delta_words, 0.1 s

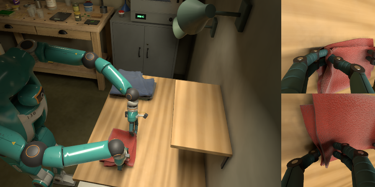R -62 950 560, 8 94 32, 17 -33 93, 21, tips 0 -20 146, 12 19 147, -12 19 147. L -18 946 724, 3 93 -35, -21 -34 -92, 0, tips 0 8 143, 12 -9 145, -12 -8 145. Base. Camera 1783, 2 66 75, 100 -3 0

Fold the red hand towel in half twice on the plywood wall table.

R left 1 up 2 near 3 tipnear 6 cw 1 tipleft 3 open 6t500497500i500503500m500503500 L right 1 away 1 tipaway 0t500478487i500520490m500518490 B500500500
